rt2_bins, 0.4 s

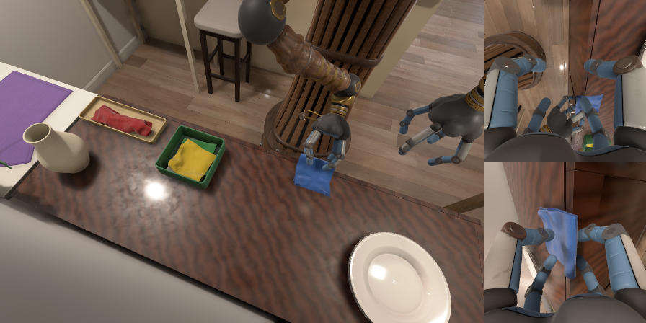R 577 22 13, 79 -1 -61, -42 71 -56, 59, tips 0 -40 177, 38 0 176, 0 39 176, -38 0 176. L 497 270 166, 5 -6 -100, 72 69 0, 99, tips 0 59 179, 59 0 179, 0 -59 179, -59 0 179. Base. Camera 1036 -112 745, -44 -15 -88, -35 93 2

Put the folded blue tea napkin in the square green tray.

0 126 127 128 128 128 128 188 128 130 128 126 128 128 127 126 128 130 128 128 128 128 128 128 128 128 126 128 128 128 128 128 128 128 128 128 128 128 128 128 128 128
